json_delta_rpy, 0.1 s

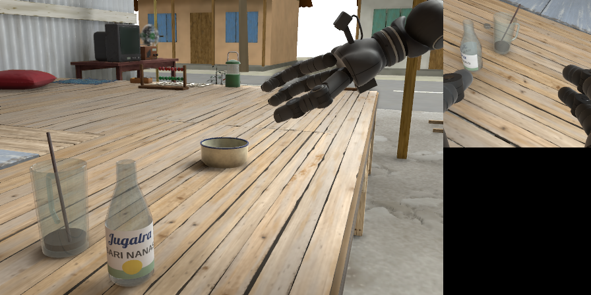R 606 -94 253, 67 57 -47, 69 -71 13, 109, tips 0 -67 177, 15 65 178, -15 65 178. Camera 175 495 349, 67 -70 -24, -72 -70 0

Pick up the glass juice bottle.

{"arm": {"position": {"x": -2.1, "y": 21.0, "z": -9.7}, "rotation": {"roll": -0.4, "pitch": 1.4, "yaw": -0.7}}}
